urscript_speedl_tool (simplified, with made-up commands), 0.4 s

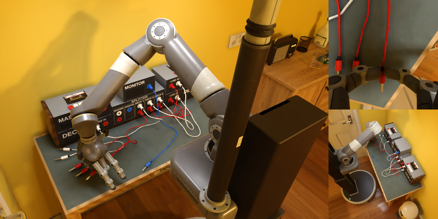R -238 951 760, 6 100 -4, 83 -7 -55, 6, tips 0 -17 158, 30 118 162, 0 13 160, -30 116 164. Camera 996, 3 63 78, 100 -4 0

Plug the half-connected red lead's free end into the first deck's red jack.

speedl(in_tool([0.114, -0.046, -0.043, 0.02, -0.07, 1.13]), a=5)
rq_move(255)
set_thumb([0.000, 0.003, -0.002])
set_index([0.000, -0.002, 0.003])
set_middle([0.000, -0.005, -0.002])
set_ring([0.000, -0.006, 0.003])
